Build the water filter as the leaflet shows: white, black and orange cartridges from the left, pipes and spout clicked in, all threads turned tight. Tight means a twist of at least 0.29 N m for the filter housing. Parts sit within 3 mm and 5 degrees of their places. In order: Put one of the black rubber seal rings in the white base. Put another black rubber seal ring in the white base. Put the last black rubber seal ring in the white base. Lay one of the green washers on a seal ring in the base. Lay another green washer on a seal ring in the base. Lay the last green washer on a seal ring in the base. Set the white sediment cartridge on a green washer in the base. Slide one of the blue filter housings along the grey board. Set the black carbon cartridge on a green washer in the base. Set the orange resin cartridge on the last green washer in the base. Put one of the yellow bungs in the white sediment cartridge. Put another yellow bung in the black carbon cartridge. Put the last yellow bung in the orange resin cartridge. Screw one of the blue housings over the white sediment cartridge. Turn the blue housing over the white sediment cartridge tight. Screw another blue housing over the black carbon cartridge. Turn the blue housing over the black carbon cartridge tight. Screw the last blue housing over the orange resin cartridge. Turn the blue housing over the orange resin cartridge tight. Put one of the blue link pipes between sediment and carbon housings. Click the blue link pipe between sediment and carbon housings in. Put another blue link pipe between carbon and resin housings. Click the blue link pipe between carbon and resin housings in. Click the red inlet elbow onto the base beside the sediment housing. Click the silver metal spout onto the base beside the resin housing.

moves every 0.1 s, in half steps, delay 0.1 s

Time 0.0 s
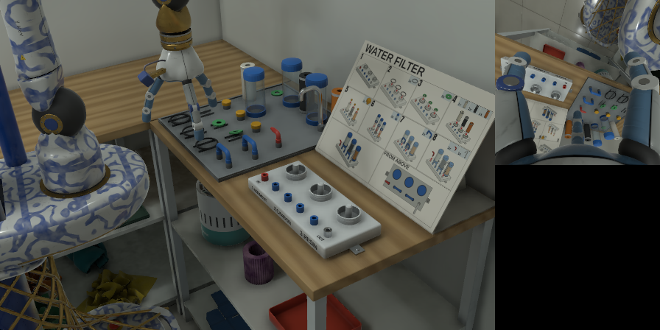C531 R460633517500600500462500593142t500418647i571541647m429541647e384554538

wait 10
R500496500
R500484500e500484500
R500468500e500466500
R500456500e500456500
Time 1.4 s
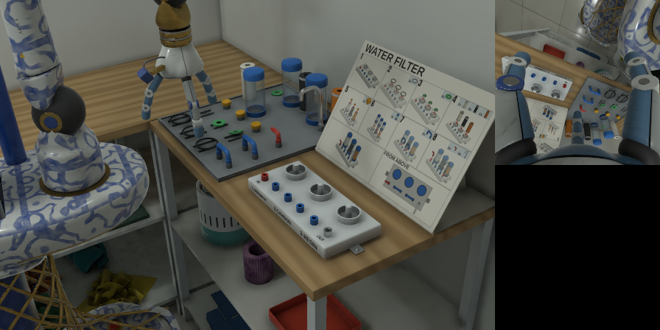C531 R460631518500600500462500593142t500418647i571541647m429541647e384553538

R500448500e499456501
R500448500e499458501
R500456500e500458500
R500458500e501458499
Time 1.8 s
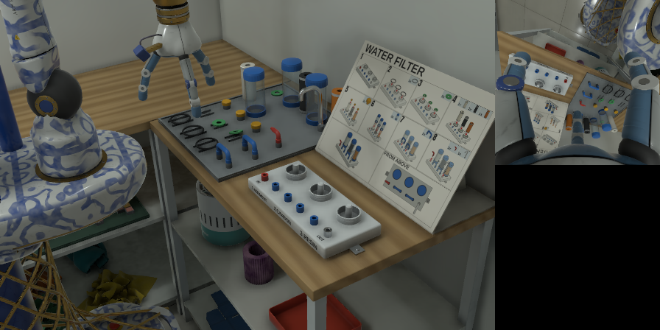C531 R460620518500600500462500592142t500418647i571541647m429541647e384543538

R500456500e500458500
R500458500e500458500
R500460500e501458499
R500462500e501458499
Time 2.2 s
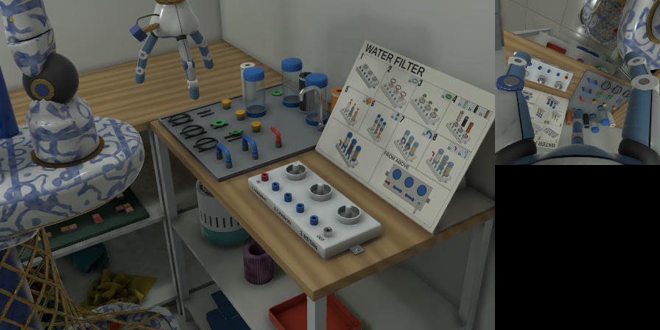C531 R460611518500600500462500593142t500418647i571541647m429541647e384534538

R500468500e503458500
R500480500e503468500
hold
hold
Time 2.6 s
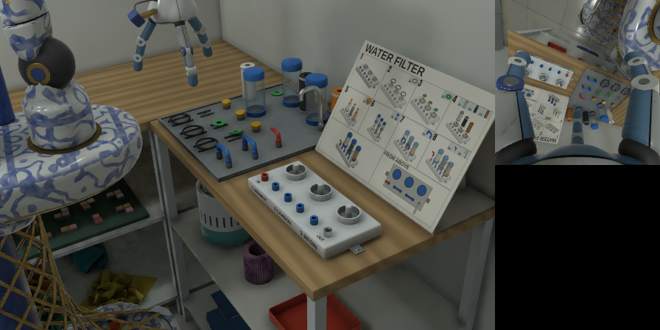C531 R460605518500600500462500593142t500418647i571541647m429541647e384526538

hold
hold
hold
B503502502
B512509509
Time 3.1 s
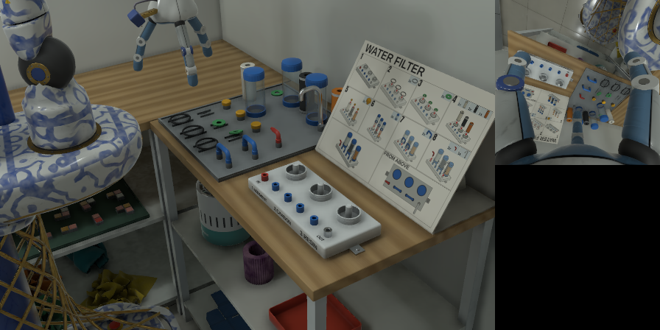C531 R460605518500600500462500593142t500418647i571541647m429541647e384526538

B522518516
B529523521
B530524522
B524520519
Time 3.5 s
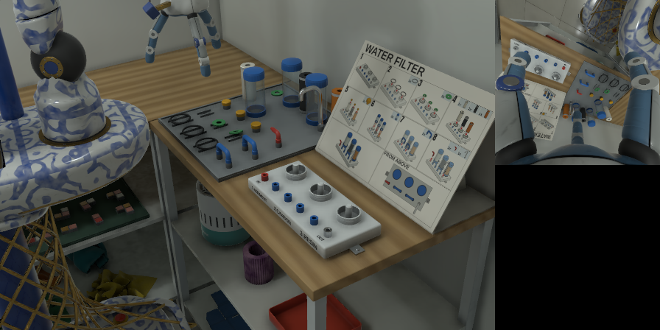C531 R466605531500600500458500591142t500418647i571541647m429541647e389526547

B514511511
hold
hold
hold
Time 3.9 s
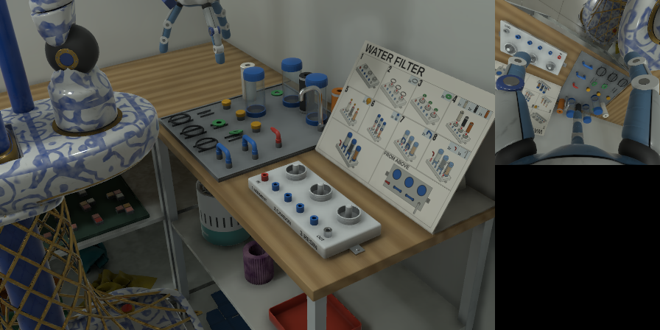C531 R470605541500600500455500589142t500418647i571541647m429541647e393526555

hold
hold
hold
hold
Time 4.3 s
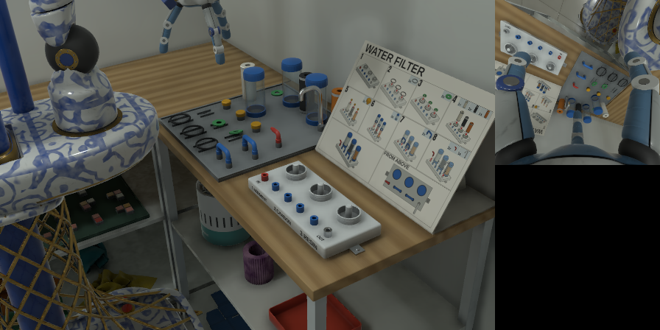C531 R470605541500600500455500589142t500418647i571541647m429541647e393526555

R500502503
R498508507t500506500i495497500m505497500
R498516513500502500500t500512500i490494500m510494500
R499520517i490494500m510494500
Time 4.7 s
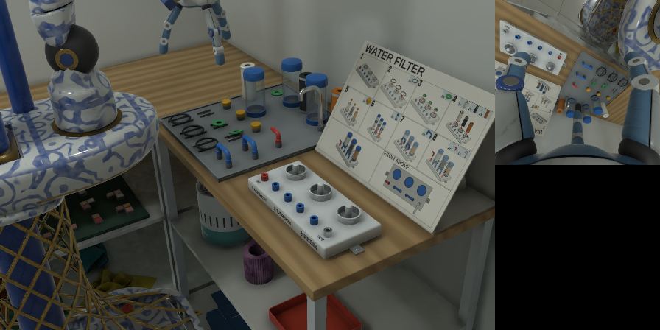C531 R470606542500600500455500589142t500419647i570540647m430540647e392526555

R499522517500502500500t500509499i491495499m509495499
R498524518500504500500t500506500i491495500m509495500
R496528522t500506500i490495500m510495500
R497530527500502500500t500506500i490494500m510494500
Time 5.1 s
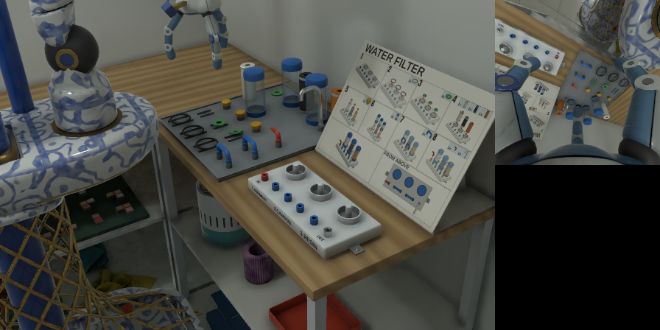C531 R470611545500600500457500590117t500433646i557533647m443533647e393526555

R498532528500504500500t500507500i490494500m510494500
R498534528t500507500i490494500m510494500
R497534527501504499500t500508500i490494500m510494500
R496534528t500508500i490494496m510494496
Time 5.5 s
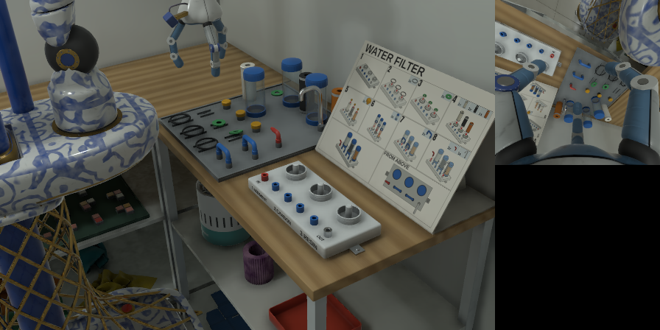C531 R469618551500600500459500591093t500441647i545526647m455526647e395526556

R496534528500504500500t500509500i490494492m510494492
R497534530500504500500t500509500i490494488m510494488
R497536527t500509498i490494489m510494489
R497534527501502499500t500511493i490495493m510495493
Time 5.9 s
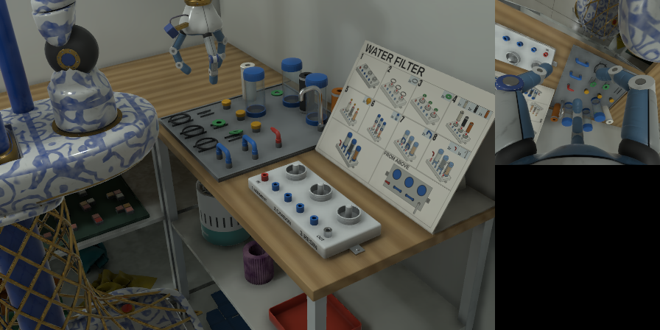C531 R469626557500600500462500592066t500451647i532518640m468518640e397526556

R496534528500504500500t500512489i490495497m510495497
R497534530500504500500t500512488i491495499m509495499
R497534530501504499500t500511492i490494500m510494500
R497534527501504499500t500508496i496497500m504497500
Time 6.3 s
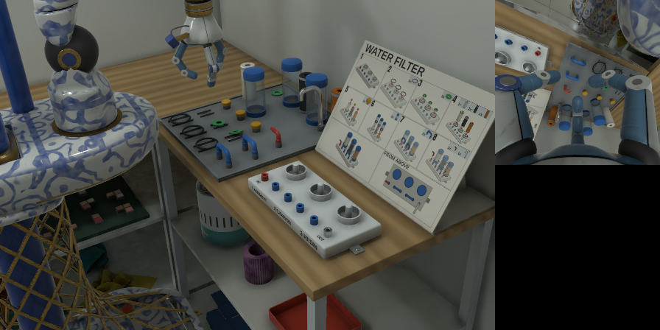C531 R468633563500600499464500593039t500466636i521512633m479512633e401526557

R497534527500504500500t500507499i496497500m504497500
R497534530t500505500
R497534530501504499500t500505500i498499500m502499500
R496534528t500507500
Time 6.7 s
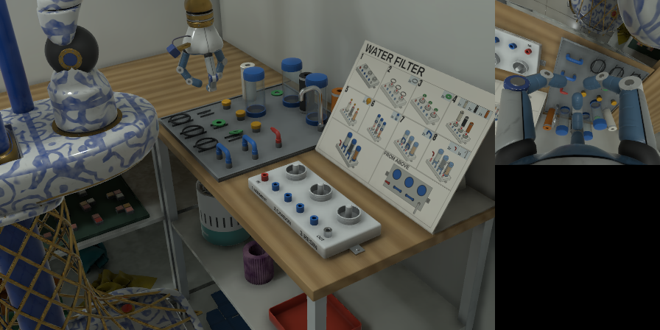C531 R468641570500600499466501594024t500475633i515509633m485509633e407526559

R497534527501504501500
R498534528t500505500
R497536530500504500500t500501499i497498498m503498498
R496536528501504499500t500503498i493496496m507496496
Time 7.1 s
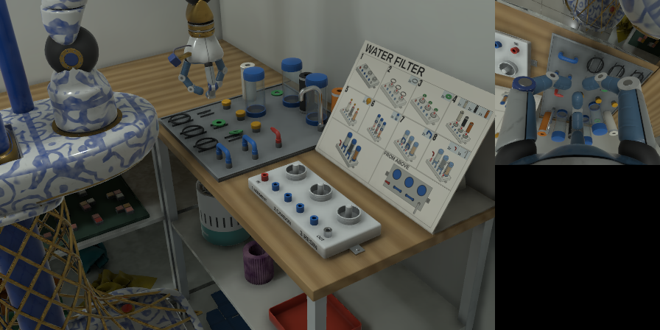C531 R467649576499600500469500595018t500482633i514508633m486508633e414527561

R496534528501504499500t500500499i499499499m501499499
R497534527t500501501i502501501m498501501
R497534527500504500500
R496534528t500501501
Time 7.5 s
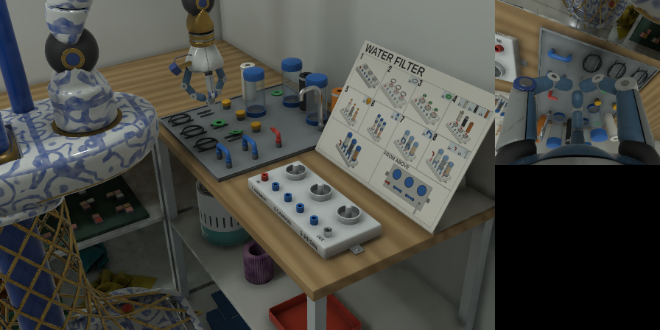C531 R466656582500600500471500596013t500483632i511506631m489506631e421529565

R497534530501504499500
R496536528501504499500
R497534527500504500500
R497532524500504500500
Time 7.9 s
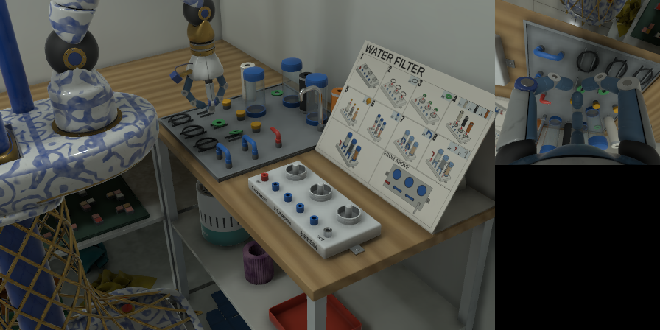C531 R466664588500600500474500597016t500484633i514508632m486508632e429532569

R497530521
R499528520501502499500
R498528518
R498524515500502500500
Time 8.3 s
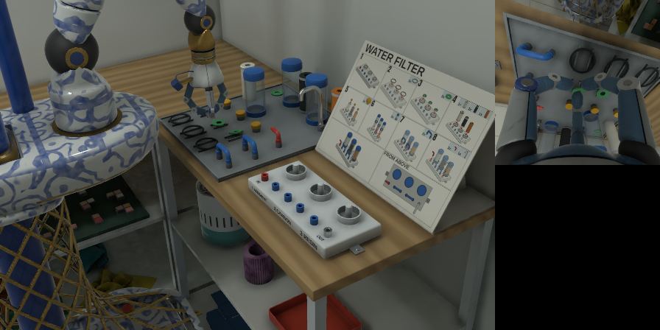C531 R465671593500600500476500597016t500484633i514508632m486508632e434536575

R498520513
R498516510500502500500
R500514506
R500512506
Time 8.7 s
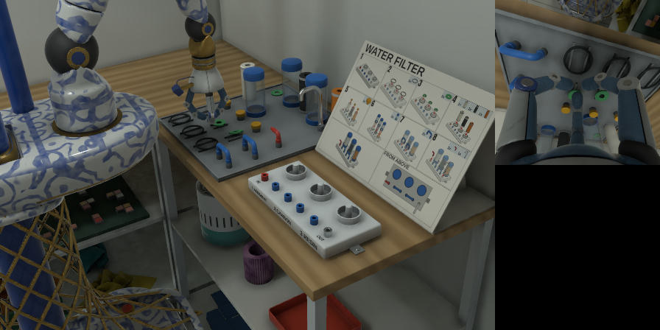C531 R465676596500600499478501597016t500484633i514508632m486508632e438539579

R500510506
hold
hold
hold
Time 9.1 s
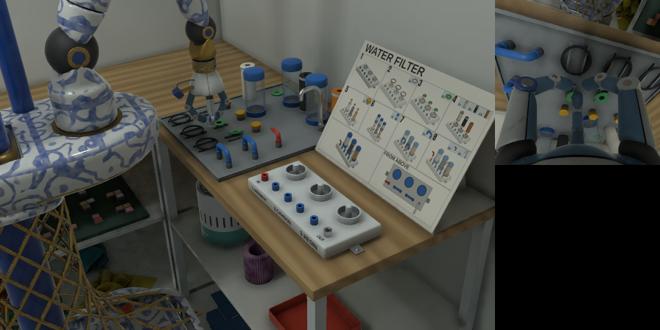C531 R465678597500600499478501598016t500484633i514508632m486508632e440540581

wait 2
R500520500501498501500
R500542500501494501500
R503548500501492499500
R503542500501494499500
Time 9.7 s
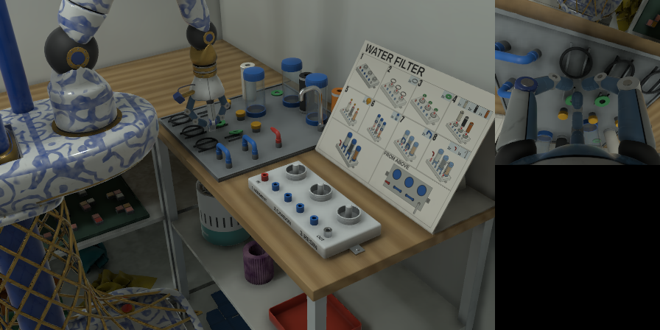C531 R465682597499600500476500597016t500484633i514508632m486508632e444543582

R500532500500496500500
R500524500
R500518500
R500514500
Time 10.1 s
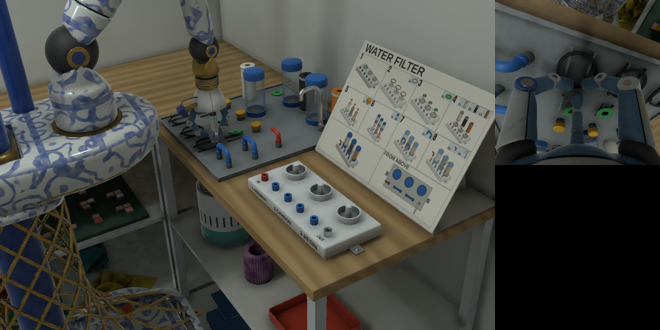C531 R466690597499600500473500596016t500484633i514508632m486508632e449549585

R500508500
hold
hold
hold
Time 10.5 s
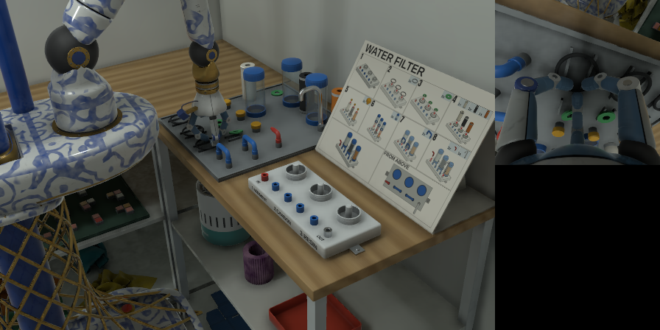C531 R465692597500600500473500596016t500484633i514508632m486508632e451550586

Rt500503500i498499500m502499500
Rt500505500i496498500m504498500
Rt500505500
Rt500505500i496498500m504498500
Rt500504500i496498500m504498500
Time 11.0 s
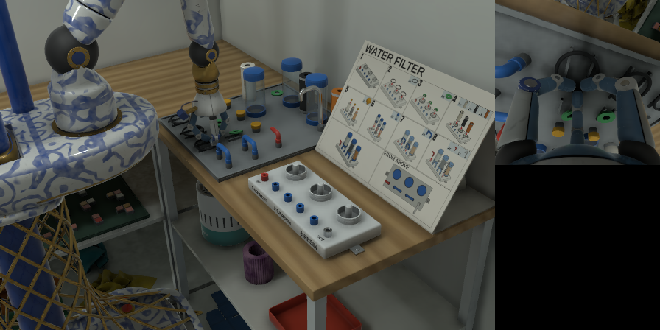C531 R465692597500600500473500596009t500488633i511506632m489506632e451550586

Rt500505500i496498500m499500500
Rt500505500i496498500
Ri495498500
Rt500501498i498499498m503498498
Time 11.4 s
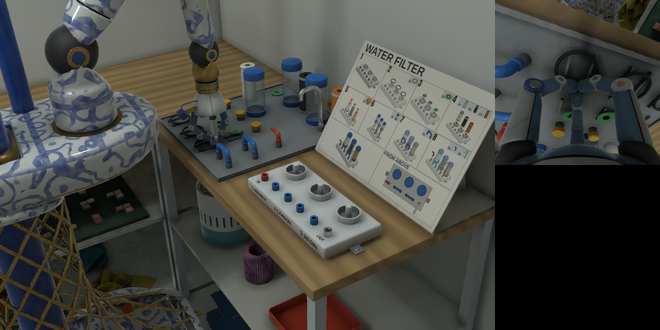C531 R465692597500600500473500596003t500493633i508504633m489506633e451550586

Rt500502497i496498496m506497497
Rt500503497i496497496
R500492500m506497498
R501482499
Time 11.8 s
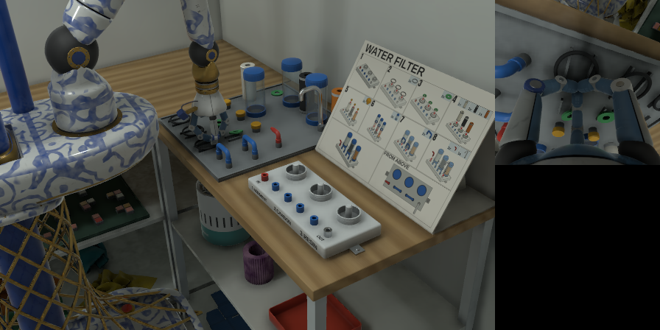C531 R465692597500600500473500596002t500493633i507504633m489506633e451550586

R503474497
R509468492i496499498
R524458479501500499500
R543448464
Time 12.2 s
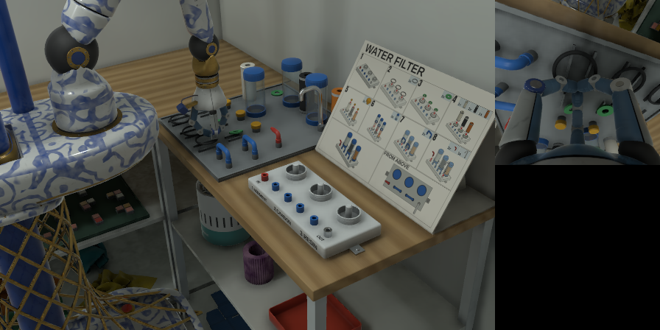C531 R466687596500600500473500596002t500493633i508503633m490506633e448546583

R561448448501500499500
R570456440501500499500
R574462436501500499500
R577466433501500499500
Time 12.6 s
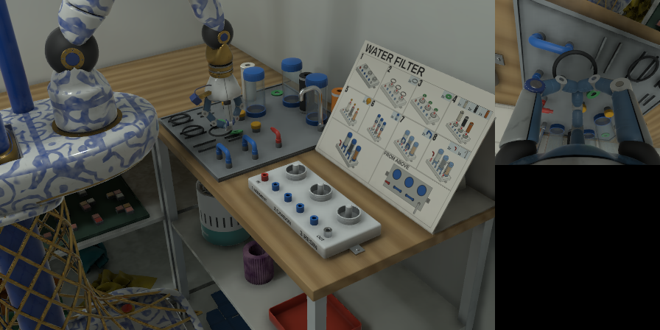C531 R478676586501600501473499596002t500493633i507503633m490506633e445541569

R577476433501500499500
R579484432500500497500
R580494431502500496500
R579502429
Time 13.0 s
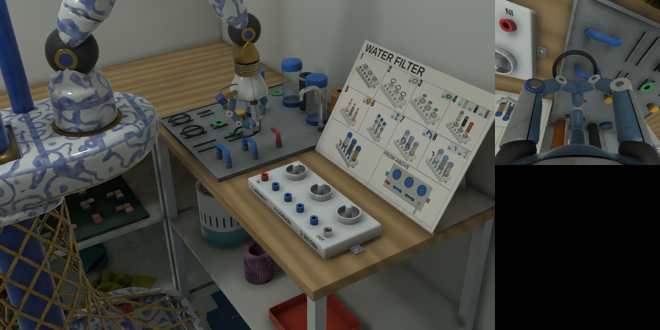C531 R495671571502600503473498596002t500493633i508503633m490506633e448542558

R579512429503502497500i495498497
R577518433t500504497m506497496
R568522441500500497500i494498496m506496496
R557522449500500497500
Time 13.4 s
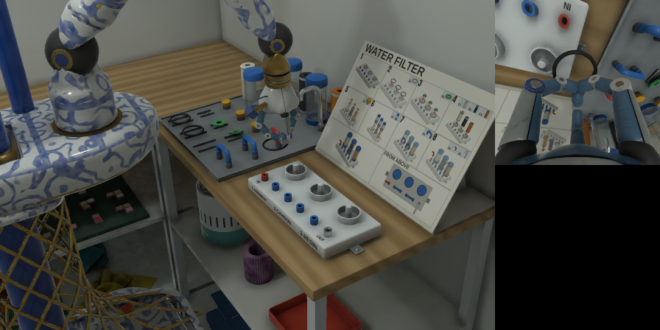C531 R511672556502600504473496596002t500493633i507503633m490506633e457549548

R539520465e523528487
R521518481500500497500
R509510495i495498497
Rt500503498i496499498m505497497
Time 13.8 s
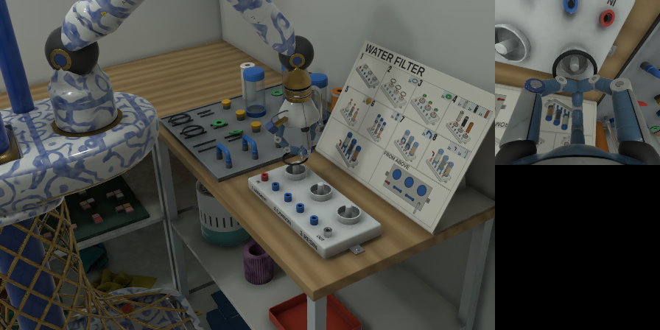C531 R521677548503600505473496596002t500493633i507503633m490506633e462556544

hold
hold
R500500500
hold
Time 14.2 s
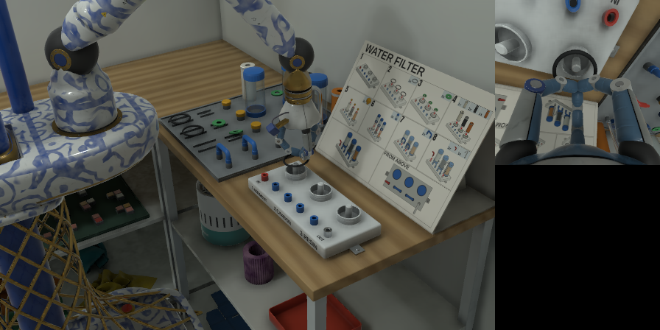C531 R521677548504600505473497596002t500493633i507503633m490506633e462556544

hold
R501510501506500500500
R501520501513498502500
R500522500511498503500
R499518501507500502500i496499497
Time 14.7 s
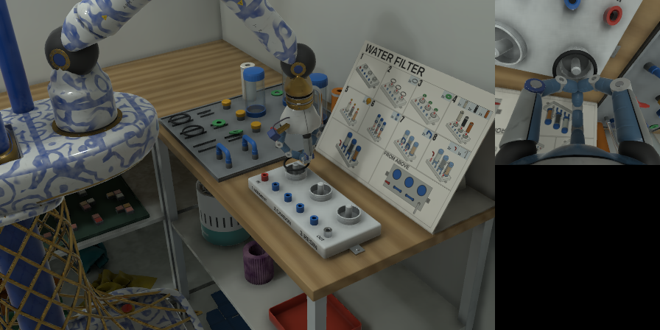C531 R521680548502599510472491596002t500493633i507503633m490506633e463559541

R499516501
R500516500
R500510500
R500504500
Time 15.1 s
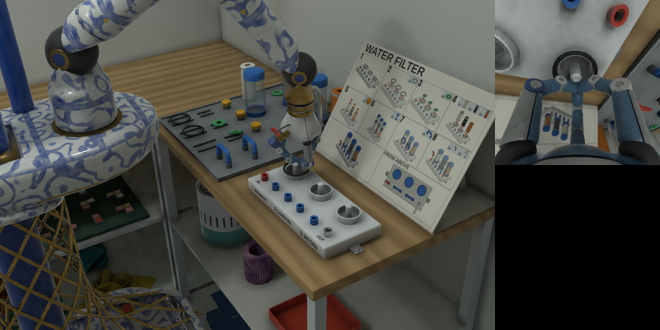C531 R521684549502599512472489595002t500493633i507503633m490506633e465561539

hold
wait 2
Rt500500498i499500498m503498497
Rt500495499i503503499m499501498
Rt500492499i506505500m497502499
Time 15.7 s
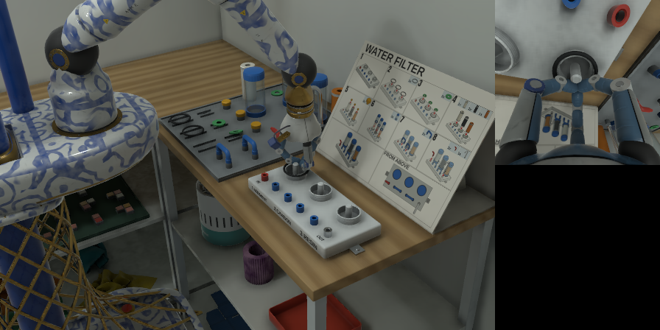C531 R521684549502599512472489595002t500492633i508503632m490506633e465562539

Rt500492500i506505501m496503500
Ri505505501
Ri503502501m498501501
Ri501501500
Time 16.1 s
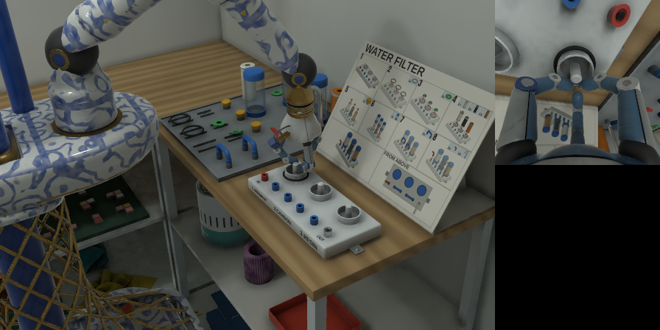C531 R521684549502599512472489595016t500484632i514508633m486508632e465562539

R500496500t500499501
R500482500
R500468500
R500464500i500499500
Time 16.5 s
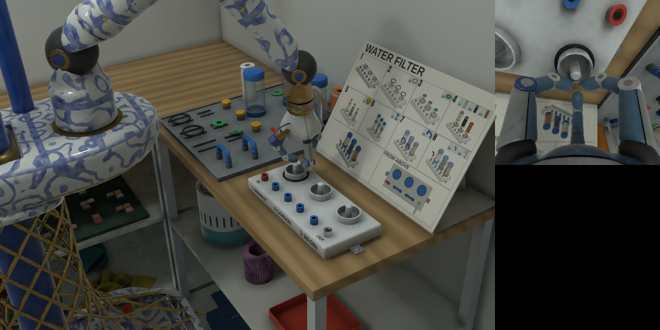C531 R521681549502599512472489595017t500483633i514509633m486508633e465561539

R500470500t500501500
R500484500
R500496500
hold
